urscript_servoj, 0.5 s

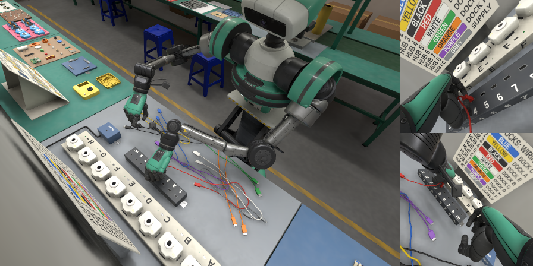R joints 34 55 -25 114 60 -72 7, 498 -225 126, -1 1 -100, 88 48 0, 11, tips 18 29 106, 18 65 107, 6 43 74, -10 40 66, -22 39 60. L joints 49 2 -55 80 -8 -93 58, 568 0 49, 8 21 -98, -97 -21 -12, 0, tips 16 -35 106, 19 -55 109, 6 -46 63, -10 -43 56, -22 -42 51. Torso joints 274. Base. Camera 748 404 796, -46 -49 -74, -77 64 6
servoj([0.5851, 0.9578, -0.4389, 1.9881, 1.0493, -1.2543, 0.1231]) # right
rq_move(226) # right
set_thumb([0.018, 0.029, 0.106]) # right
set_index([0.018, 0.065, 0.107]) # right
set_middle([0.006, 0.043, 0.074]) # right
set_ring([-0.010, 0.040, 0.066]) # right
set_little([-0.022, 0.039, 0.060]) # right
servoj([0.8468, 0.0348, -0.9535, 1.3949, -0.1398, -1.6196, 1.0086]) # left
rq_move(255) # left
set_thumb([0.016, -0.035, 0.106]) # left
set_index([0.019, -0.055, 0.109]) # left
set_middle([0.006, -0.046, 0.063]) # left
set_ring([-0.010, -0.043, 0.056]) # left
set_little([-0.022, -0.042, 0.051]) # left
set_torso([0.274])
set_base([0.000, 0.000, 0.0000])

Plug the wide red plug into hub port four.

servoj([0.5882, 0.9552, -0.4405, 1.9830, 1.0496, -1.2553, 0.1204]) # right
set_thumb([0.018, 0.028, 0.106]) # right
set_index([0.018, 0.065, 0.108]) # right
set_little([-0.021, 0.039, 0.060]) # right
servoj([0.8363, 0.0256, -0.9500, 1.3668, -0.1465, -1.6038, 1.0376]) # left
set_thumb([0.020, -0.058, 0.092]) # left
set_index([0.024, -0.032, 0.092]) # left
set_little([-0.021, -0.042, 0.051]) # left
set_base([0.000, 0.000, -0.0005])
